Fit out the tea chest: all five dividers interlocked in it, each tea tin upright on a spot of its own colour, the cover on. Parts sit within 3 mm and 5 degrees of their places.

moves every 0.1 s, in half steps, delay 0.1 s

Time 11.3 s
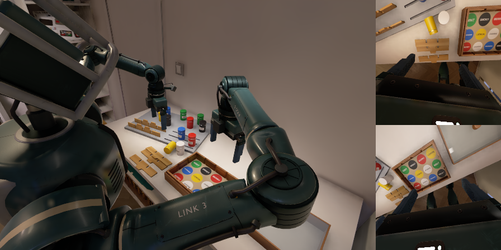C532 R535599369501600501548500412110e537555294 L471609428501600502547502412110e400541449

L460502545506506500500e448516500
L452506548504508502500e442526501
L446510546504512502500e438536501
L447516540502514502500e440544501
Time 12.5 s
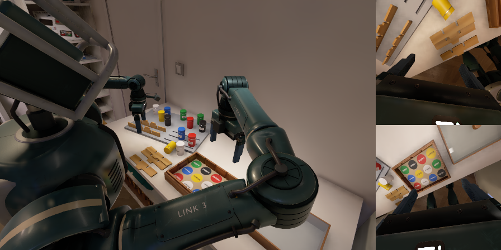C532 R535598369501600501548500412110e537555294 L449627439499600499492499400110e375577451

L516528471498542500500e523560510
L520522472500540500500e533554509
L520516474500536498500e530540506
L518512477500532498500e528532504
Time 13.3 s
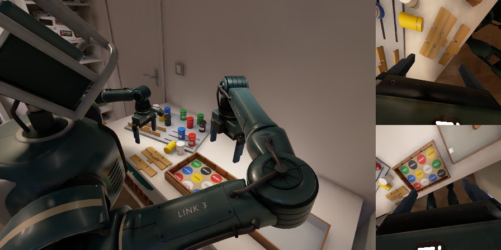C532 R535599369501600501548500412110e537555294 L456632431500600500452500412110e386593454

hold
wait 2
R512498479 L492502523500500500460
R523494460 L482504545500500498460
R530492452 L478504552500500498460
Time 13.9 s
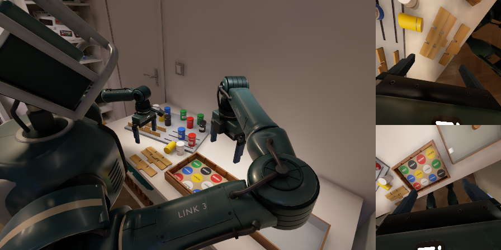C532 R537598364501600501548500412110e537555290 L454633436500600500452500412097e381588453

R530492452 L477506554500500500460
R530492452 L479506555500500500460
R528492452 L480506553500500500460
R530492450 L478506552500500500462
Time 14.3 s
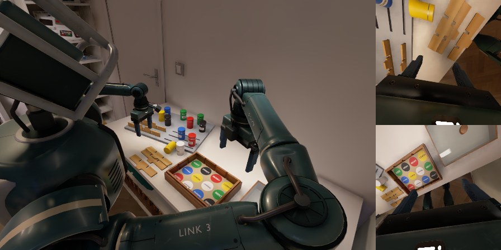C532 R543597355501600501548500412110e538556279 L450634446500600500452500412066e374575451

R532492448 L480504553
R539492435 L480504553
R546494424e493504437 L477506554
R549500422e491506439 L473508566
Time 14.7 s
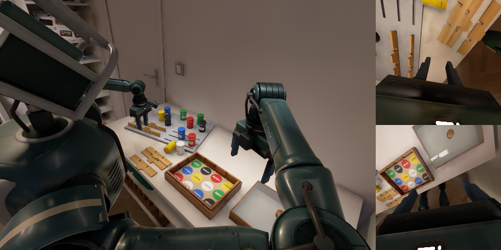C532 R551595342501600501548500412110e537558267 L445635458500600500452500412032e371567448

R542508431e490512445 L467508580
R530518452 L465512589
R516522475 L465516589
R507516491 L467522586
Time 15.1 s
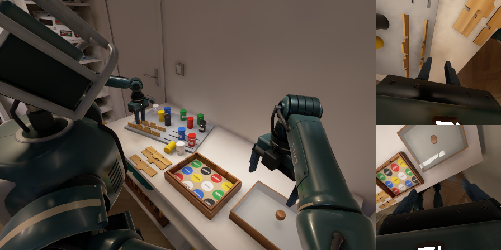C532 R559597329501600501548501412110e536561258 L438637476500600500452500412032e370565448

L470528578
L480530553
L490530527
L497516510
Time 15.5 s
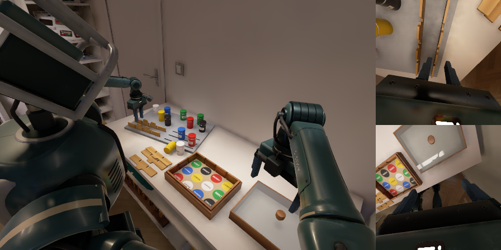C532 R559599328501600501548500412110e536561258 L432643490500600499452499413032e372570449

L500504504
L500500500
hold
L500504500
L496520500500498498500
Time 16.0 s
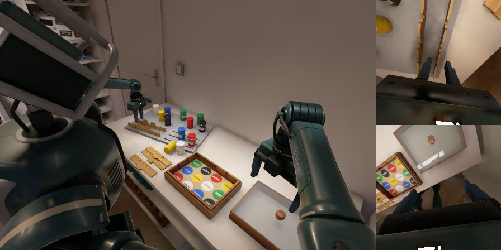C532 R559599328501600501548500412110e536561258 L432645491500600500452500412032e372571450

L492538499
L494550502502498500500
L498556502502498500468
L500546500500500500500
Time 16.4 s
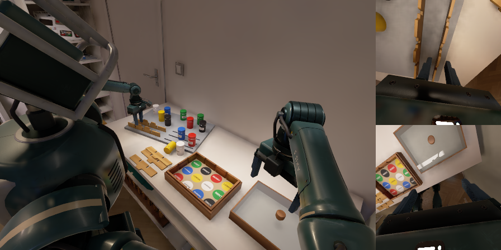C532 R559599328501600501548500412110e536561258 L431655491500600501453501412027e373573450

L498530500
L500514498
hold
hold
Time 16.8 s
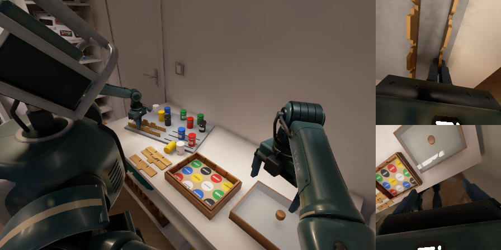C532 R559599328501600501548500412110e536561258 L430659491500600501453501412006e374575451

hold
L500484500
L502464498
L517446483
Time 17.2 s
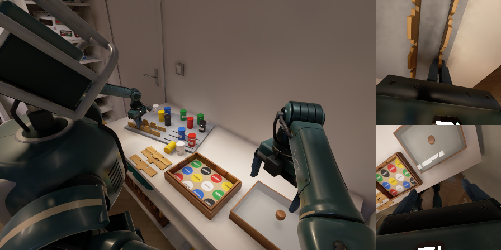C532 R559599328501600500548500412110e536561258 L431655491500600501453501412006e373573450

L535440465
L552446448500504500500
L563460437500506500500
L570472431500508500500
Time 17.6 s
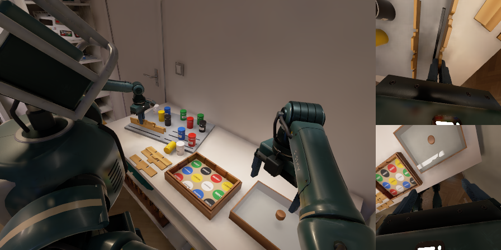C532 R559599328501600501548500412110e536561258 L441644480500600501451501413006e373574451

L572478430498508500500
L572484430498508500500
L572486430500508500500
L574488428500508500500
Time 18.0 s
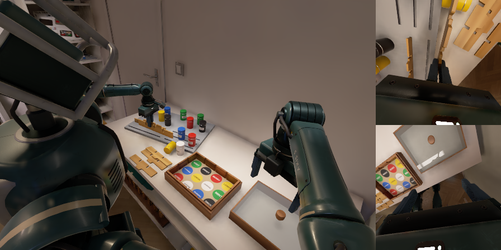C532 R559599328501600500548500412110e536561258 L457640464500600501445501416006e383590453

L574488428500508500500e578562508
L572488428500508500500e582548505
L572488430500508500500e584528505
L574488428498508500500e584506507
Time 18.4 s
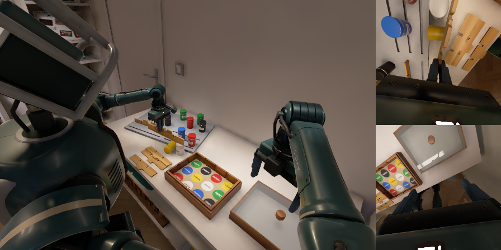C532 R559598328501600501548500412110e536561258 L473637448500600501441501420006e401601455

L574488428498508500500e584490507
L572488428500508498500e584480503
L572488430500508498500e582474499
L572486430498508500500e587470493
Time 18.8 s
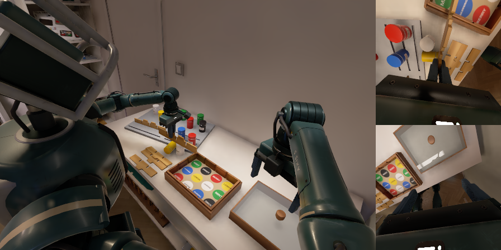C532 R559598328501600501548500412110e536561258 L490635432500600501436501423006e421597455

L574486428498508500500e592470485
L574488428500508500500e590476477
L572490428500508498500e587486469
L572496428500506498500
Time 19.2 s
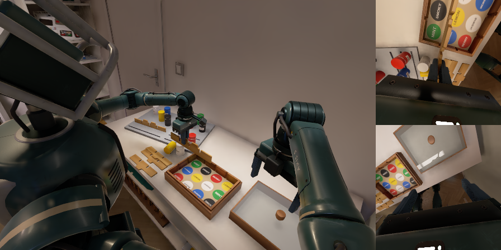C532 R559599328501600500548500412110e536561258 L508632414500600500431500428006e441592450

L572504430500506500500
L566520435
L555534446498502498500
L533542469498502498500
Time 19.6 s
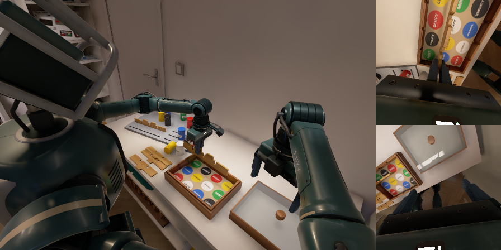C532 R559599328501600500548500412110e536561258 L520636402500600500429500430006e457594439

L513538487
L502522496
hold
L500500502
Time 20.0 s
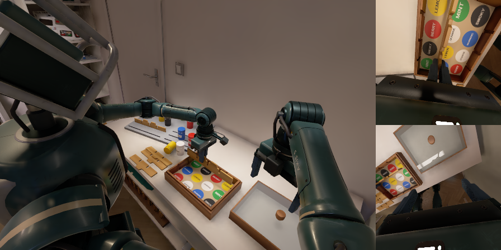C532 R559599328501600501548500412110e536561258 L522642400500600500429500430006e458597438

hold
L500502500
L502510500
L502520500
L502522498
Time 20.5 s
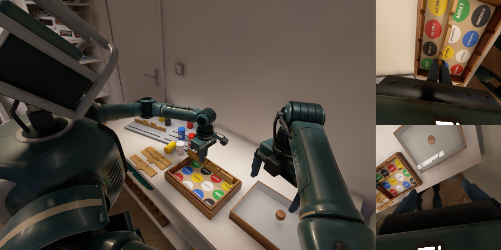C532 R559599328501600501548500412110e536561258 L522644400500600500429500430006e458598438

L502520498
L500518500
L500514500
hold
